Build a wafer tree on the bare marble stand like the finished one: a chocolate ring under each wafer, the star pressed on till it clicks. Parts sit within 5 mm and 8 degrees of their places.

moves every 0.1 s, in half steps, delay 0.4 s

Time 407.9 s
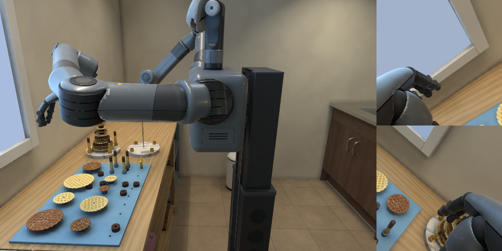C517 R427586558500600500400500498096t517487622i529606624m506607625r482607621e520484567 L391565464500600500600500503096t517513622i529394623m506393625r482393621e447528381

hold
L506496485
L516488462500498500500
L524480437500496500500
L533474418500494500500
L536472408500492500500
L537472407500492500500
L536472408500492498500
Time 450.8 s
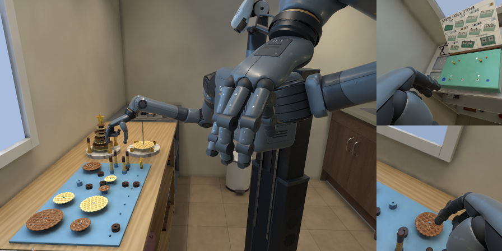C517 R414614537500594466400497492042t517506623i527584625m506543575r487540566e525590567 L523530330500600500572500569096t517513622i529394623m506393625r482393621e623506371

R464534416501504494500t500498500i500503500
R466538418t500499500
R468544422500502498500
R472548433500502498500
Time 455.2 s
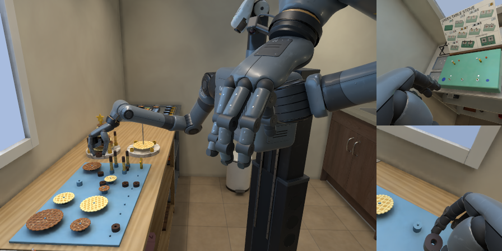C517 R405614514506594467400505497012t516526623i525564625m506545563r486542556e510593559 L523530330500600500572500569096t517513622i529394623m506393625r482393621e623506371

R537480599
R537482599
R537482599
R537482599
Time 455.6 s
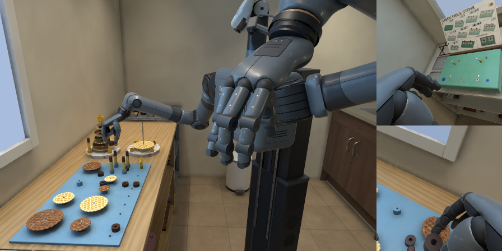C517 R412610534506594468400505497012t516526623i525564625m506545563r486542556e518590565 L523530330500600500572500569096t517513622i529394623m506393625r482393621e623506371

R535480601
R537480601t503509498i499490497r500501500
R537482599
R537482599
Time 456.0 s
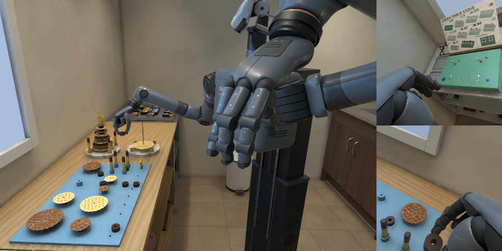C517 R421605559506594468400505497012t516526623i525564625m506545563r486542556e528586571 L523530330500600500572500569096t517513622i529394623m506393625r482393621e623506371

R536482597
R534484592
R527490575
R518494551
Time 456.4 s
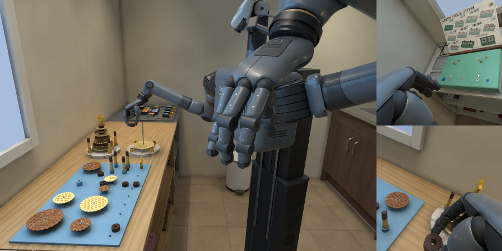C517 R429600581506594467400505497012t517526623i525564625m506545563r486543556e531581574 L523530330500600500572500569096t517513622i529394623m506393625r482393621e623506371

R510498526
hold
R500500500
hold
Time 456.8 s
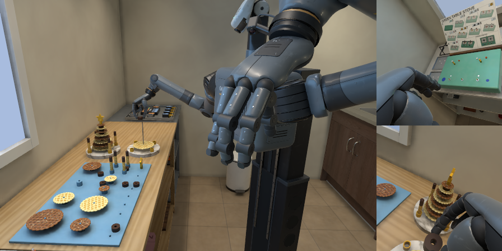C517 R435597600506594467400505497012t517526623i525564625m506545563r486543556e530577577 L523530331500600500572500569096t517513622i529394623m506393625r482393621e623506371

R500500498
R502500486
R504502474
R506504473
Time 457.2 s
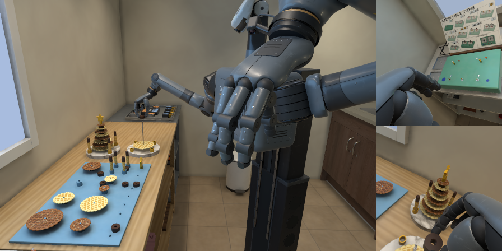C517 R436597602506594467400505497012t517526623i525564625m506545563r486543556e530577578 L523530330500600500572500569096t517513622i529394623m506393625r482393621e623506371

R506506477
R502510486
R499514496
R498516500
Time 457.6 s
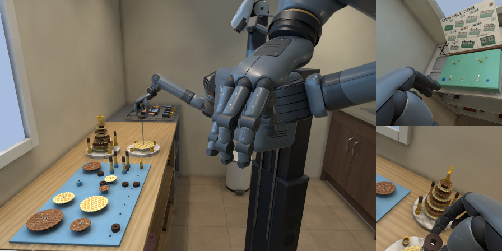C517 R436597598506594468400505497012t517526623i525564625m506545563r486543556e532578577 L523530331500600500572500569096t517513622i529394623m506393625r482393621e623506371

R500518502
R500518500
R500520500
R500528500
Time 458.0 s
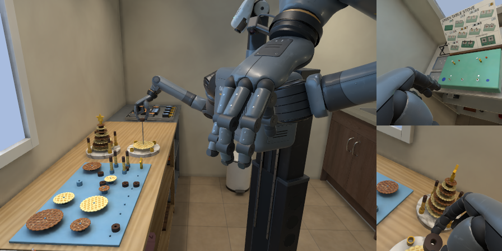C517 R437600596506594468400505497012t517526623i525564625m506545563r486543556e534580575 L523530330500600500572500569096t517513622i529394623m506393625r482393621e623506371

R500536500
R500548500
R500556500
R500560500
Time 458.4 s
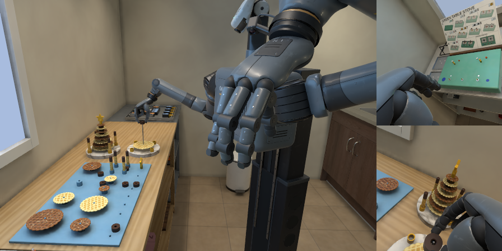C517 R437606596506594468400505496012t517526623i525564625m506545563r486543556e534582574 L523530330500600500572500569096t517513622i529394623m506393625r482393621e623506371

R500560502
R500558500
R500560500
R500556500
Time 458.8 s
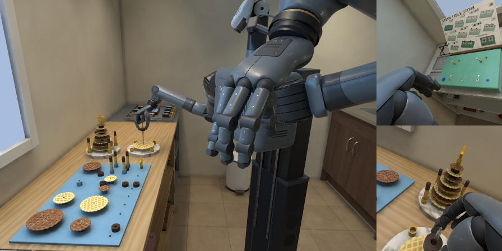C517 R437617596506594467400505496012t517526623i525564625m506545563r486543556e535585572 L523530330500600500572500569096t517513622i529394623m506393625r482393621e623506371

R500548500
R500532500
R500518500
R500508500
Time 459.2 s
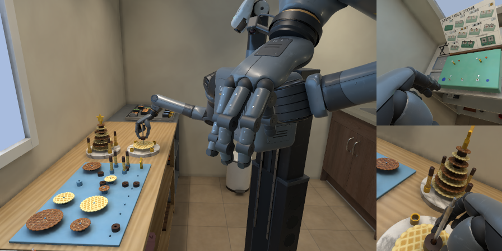C517 R437630596506594467400505496012t517525623i525563625m506545563r486543556e534588569 L523530330500600500572500569096t517513622i529394623m506393625r482393621e623506371

hold
hold
hold
R500500500500502500500t501505499i500495498
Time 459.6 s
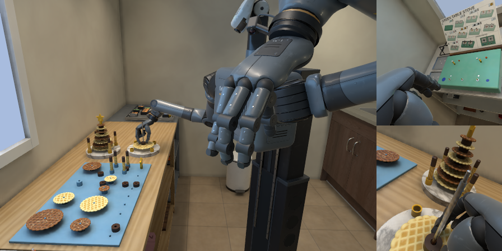C517 R437636596506594467400505496012t517525623i525563625m506545563r486543556e533589568 L523530330500600500572500569096t517513622i529394623m506393625r482393621e623506371

R500500500500504500500t500501500i500499500
R500498500500504500500t500499500i500501500
Rt500498500i500502500
R500500500t500498500i500502500
Rt500498500i500503500
Rt500493500i501509500m500499504r500498504
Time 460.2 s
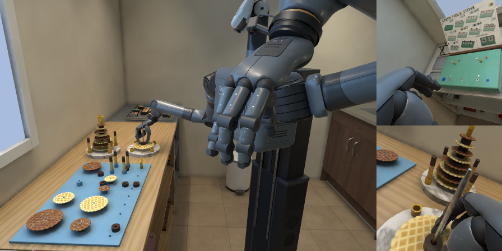C517 R437636596505594467400505498014t516524623i525564625m506545563r486543556e534589568 L523530330500600500572500569096t517513622i529394623m506393625r482393621e623506371

Rt501495500m500499507r500497506
R500496500m500499509r500497507
R502474502500496500500t500499500m500500506r500499506
R501448506500494500500i500501500m500500504r500500504
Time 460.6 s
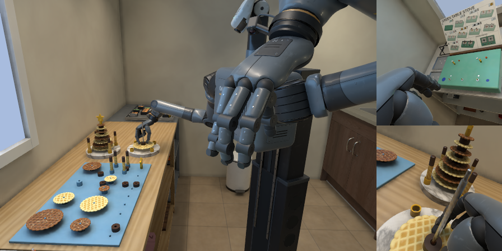C517 R437635596505594467400505499017t516522623i525566625m506545563r486543556e534589568 L523530330500600500572500569096t517513622i529394623m506393625r482393621e623506371

R501420508m500500503
R500406510r500500501
R501420508r500500501
R501444506
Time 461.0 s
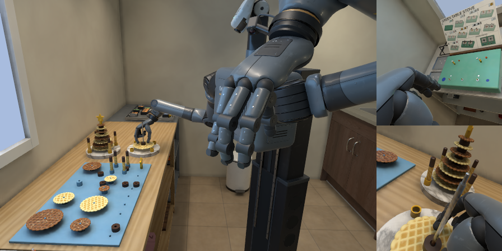C517 R437633596506594467400505498025t517518623i526574625m506543572r487540564e534589568 L523530330500600500572500569096t517513622i529394623m506393625r482393621e623506371

R499472504
R500492502
R500500500
hold
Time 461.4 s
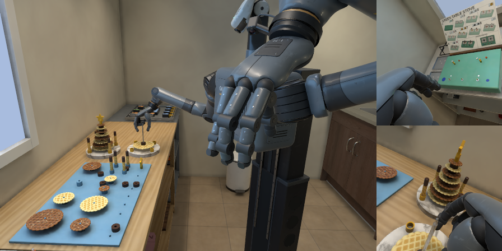C517 R437614598506594468400505496026t517517623i526575625m506543575r487540566e534583573 L523530330500600500572500569096t517513622i529394623m506393625r482393621e623506371

Ri500501500
Rt500494501i501509500m500502505r500500501
Rt499476500i503528496m500511521r500502515
Rt500458492i504541490m500545539r499526541
Rt501456485i505544482m500577529r495562545
Rt501468484m500576510r493587520
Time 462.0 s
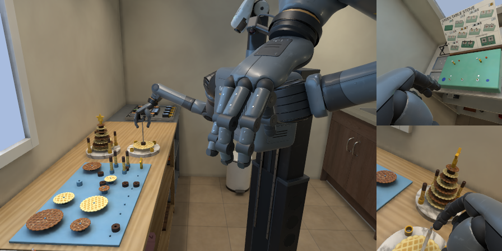C517 R437612599506594467400505496026t517517623i526575625m506543575r487540567e534583574 L523530330500600500572500569096t517513622i529394623m506393625r482393621e623506371

Ri502515490m500549493r494568498
Rt500494493
Rr499510494
Rt500499498
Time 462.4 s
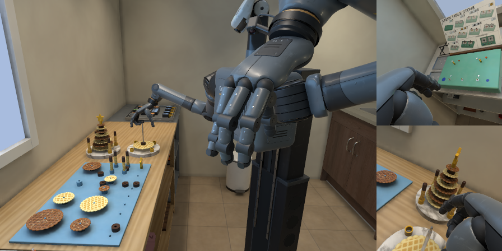C517 R437612599506594467400505496096t517473616i531621613m506599616r485578614e533583574 L523530330500600500572500569096t517513622i529394623m506393625r482393621e623506371

Rt501503504m500495507
hold
Rm500495507
Rt500503503m500494507
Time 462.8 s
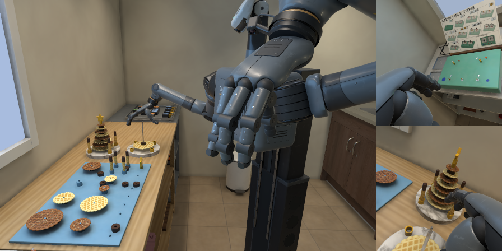C517 R437612599506594467400505496096t517464607i532630607m506631608r480630605e533583574 L523530330500600500572500569096t517513622i529394623m506393625r482393621e623506371

Rm500494507
Rt500502502m500494506
Rm500496504
hold
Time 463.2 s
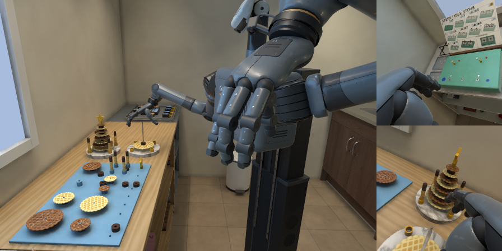C517 R437612599506594467400505496096t518467611i532630606m506626615r480630604e534583574 L523530330500600500572500569096t517513622i529394623m506393625r482393621e623506371

hold
hold
R492492474
R482486447
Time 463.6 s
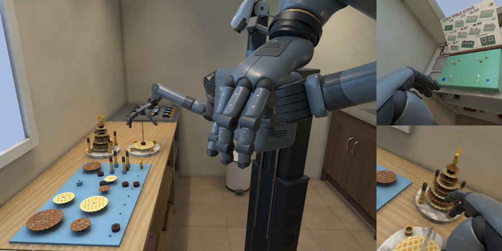C517 R437612599506594467400505496096t518470613i532630606m506620622r480630604e534583574 L523530330500600500572500569096t517513622i529394623m506393625r482393621e623506371

R473490423500498502500
R466498404
R463506397500500502500
R465512399499498504500
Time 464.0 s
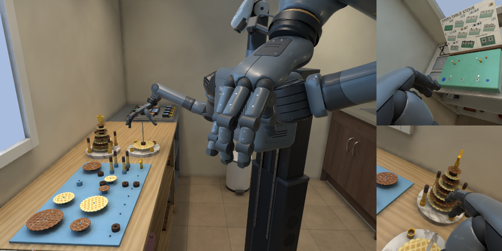C517 R435610593506594467400505496096t518470613i532630606m506619623r480630604e534584573 L523530331500600500572500569096t517513622i529394623m506393625r482393621e623506371

R465514399
R465514399497498504500
R465516397497498504500
R465516397497498506500
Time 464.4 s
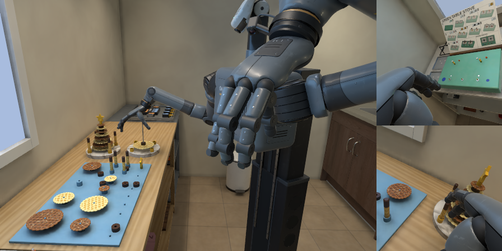C517 R428611571505594468400503495096t518470613i532630606m506619623r480630604e533588569 L523530330500600500572500569096t517513622i529394623m506393625r482393621e623506371

R465516399
R465516399499498504500
R465516399499496506500
R465516399497496506500
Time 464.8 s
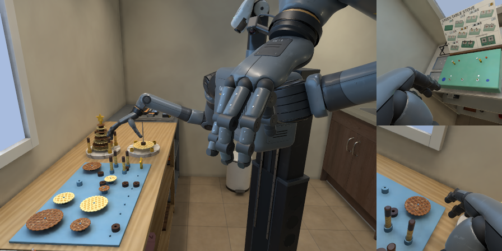C517 R421615548503594466400500494096t518470613i532630606m506619623r480630604e530593563 L523530330500600500572500569096t517513622i529394623m506393625r482393621e623506371

R465516399497498506500
R467516400499498506500
R467516400499498504500
R465518399497498504500
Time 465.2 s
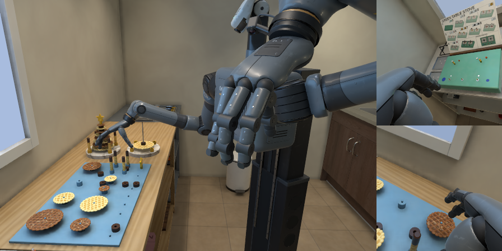C517 R413619525500594465400497491096t518470613i532630606m506619623r480630604e523598557 L523530330500600500572500569096t517513622i529394623m506393625r482393621e623506371

R465516399497498506500
R465516399499498506500
R465516399499498506500
R467516400499498504500
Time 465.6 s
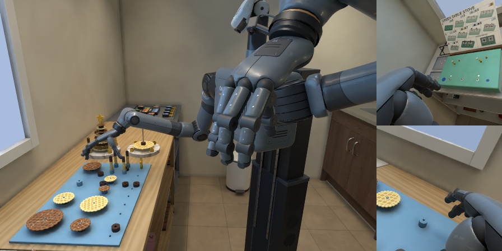C517 R406622503498593464401494490096t518470613i532630606m506619623r480630604e515602547 L523530330500600500572500569096t517513622i529394623m506393625r482393621e623506371

R467516400499498504500
R465516399497498506500
R465516399497498506500
R465516399
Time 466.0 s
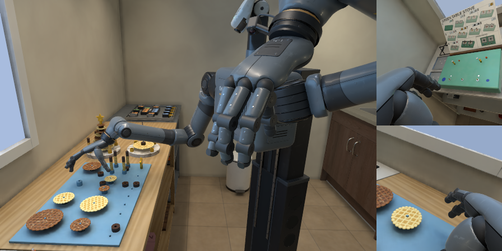C517 R399626480495593464401490488096t518470613i532630606m506619623r480630604e506604534 L523530330500600500572500569096t517513622i529394623m506393625r482393621e623506371

R465518401499498504500
R465520399
R467522400e451472448
R470524406498500502500e448466460
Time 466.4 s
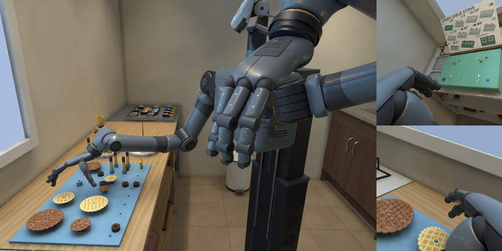C517 R392629460493592463402488487096t518470613i532630606m506619623r480630604e499604523 L523530330500600500572500569096t517513622i529394623m506393625r482393621e623506371

R476526434e458468471
R484526457e471476479
R491516482e485488492
Re496496499
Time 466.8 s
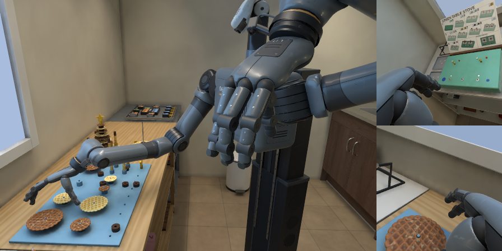C517 R384635435492592462402486486096t518469613i532630606m506619623r480630604e487597507 L523530330500600500572500569096t517513622i529394623m506393625r482393621e623507371

hold
hold
hold
hold
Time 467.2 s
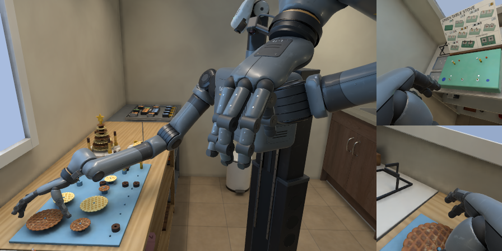C517 R382638429492592462402485486096t518469613i532630606m506619623r480630604e483593504 L523530330500600500572500569096t517513622i529394623m506393625r482393621e623507371

hold
R498502502
hold
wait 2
R502506500
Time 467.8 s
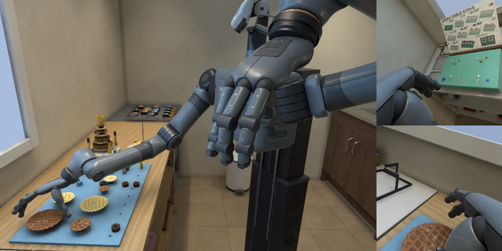C517 R382638429492592462402485486096t518469613i532630606m506619623r480630604e483594504 L523530330500600500572500569096t517513622i529394623m506393625r482393621e623506371

R504514501
R504516501
R502512500
R500508500
hold
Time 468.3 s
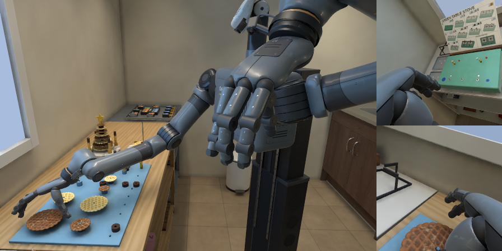C517 R382639429492592462402485486096t518469613i532630606m506619623r480630604e483594504 L523530330500600500572500569096t517513622i529394623m506393625r482393621e623506371

hold
hold
hold
Rt500503502m500492502
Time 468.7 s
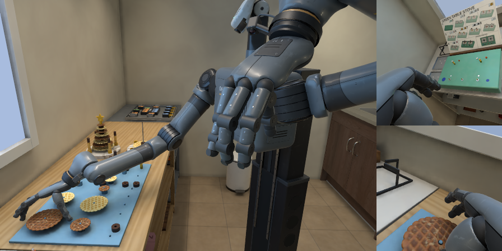C517 R382642429492592462402485486096t518469613i532630606m506619623r480630604e483594503 L523530330500600500572500569096t517513622i529394623m506393625r482393621e623506371

Rt501512507m500486504
Rt502514507m500487503
Rm500490502
Rm500493500
Rt501509504m500491501
Rt500510504
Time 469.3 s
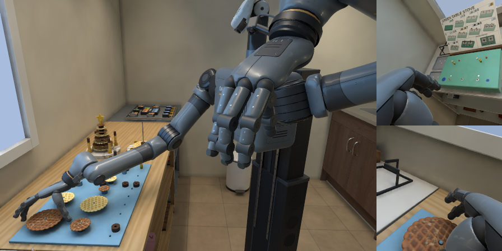C517 R382642429492592462402485486096t518476617i532630606m506609625r480630604e483594503 L523530330500600500572500569096t517513622i529394623m506393625r482393621e623506371

Rm500493501
Rm500492501
hold
Rt499506502
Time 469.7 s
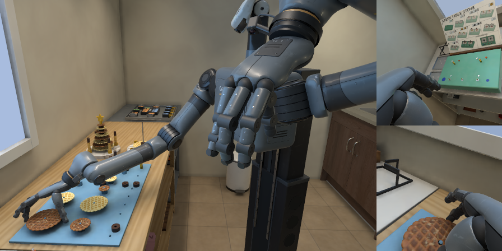C517 R382642429492592462402485486096t520482620i532630606m506606626r480630604e483594503 L523530330500600500572500569096t517513622i529394623m506393625r482393621e623506371

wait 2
R500496500
R500492500
R500486502
R503480507
R512472530
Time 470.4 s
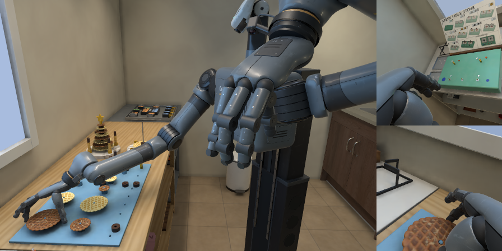C517 R382641429492592462402485486096t519484621i532630606m506605626r480630604e483594503 L523530330500600500572500569096t517513622i529394623m506393625r482393621e623506371

R519466558
R528466581
R532468594500502500500
R533472598
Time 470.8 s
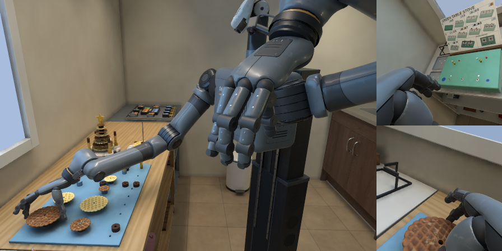C517 R383637432492592462402485486096t519484621i532630606m506605626r480630604e484595507 L523530330500600500572500569096t517513622i529394623m506393625r482393621e623506371

R534474596500504498500
R536474597500504498500
R536474597500504500500
R533476598500504500500
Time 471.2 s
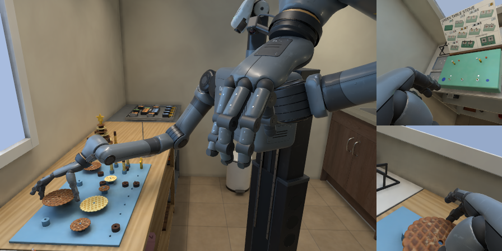C517 R389631449491592462402485487096t519484621i532630606m506605626r480630604e489599519 L523530331500600500572500569096t517513622i529394623m506393625r482393621e623506371

R533476598500504498500
R533474598500504498500
R534474596500506500500
R536476597500506500500e551478565
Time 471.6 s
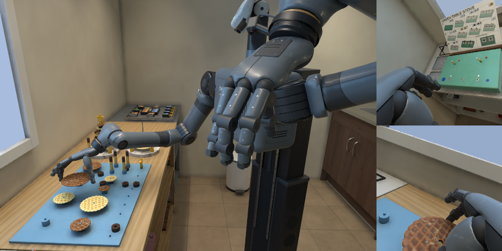C517 R397624473489592462402485491096t519484621i532630606m506605626r480630604e502601540 L523530330500600500572500569096t517513622i529394623m506393625r482393621e623506371

R536476597500504498500e551472563
R534474596500504498500
R534474596500506500500
R534476596500506500500
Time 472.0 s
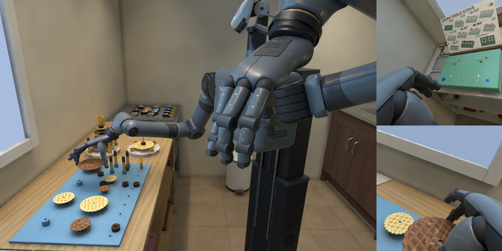C517 R404618495488592463401485495096t519484621i532630606m506605626r480630604e512597554 L523530330500600500572500569096t517513622i529394623m506393625r482393621e623507371

R534476596502506498500
R534474596502506498500
R534474596500506500500
R534476596500506500500
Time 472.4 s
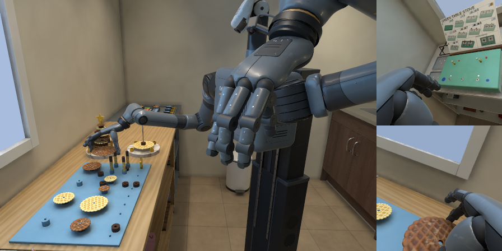C517 R411613517487592463401485499096t519484621i532630606m506605626r480630604e524591565 L523530330500600500572500569096t517513622i529394623m506393625r482393621e623506371

R534476596500506500500
R534476596500506500500
R534476596500506498500
R534474596500504498500
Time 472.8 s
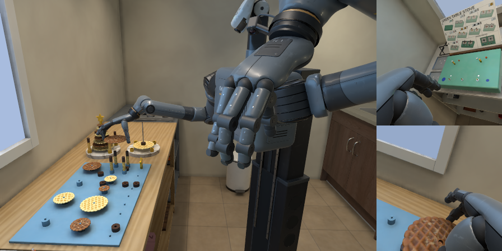C517 R417608536485592464401485503096t519484621i532630606m506605626r480630604e533586571 L523530330500600500572500569096t517513622i529394623m506393625r482393621e623506371

R534474596500504500500
R533476598500506500500
R534476596500506498500
R534476596500504498500
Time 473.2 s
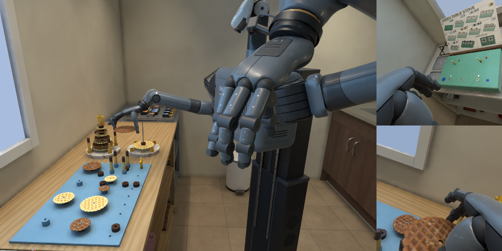C517 R425601560484592464401486507096t519484621i532630606m506605626r480630604e545578575 L523530330500600500572500569096t517513622i529394623m506393625r482393621e623506371

R534476596502504500500
R533480598502504500500
R533488598500504500500
R532504594
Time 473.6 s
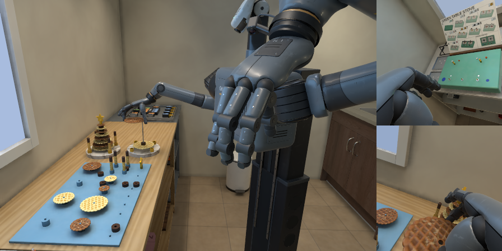C517 R432596582483592465402486511096t519484621i532630606m506605626r480630604e549574577 L523530330500600500572500569096t517513622i529394623m506393625r482393621e623506371

R529520585
R519534558
R508538526
R503524509502502498500
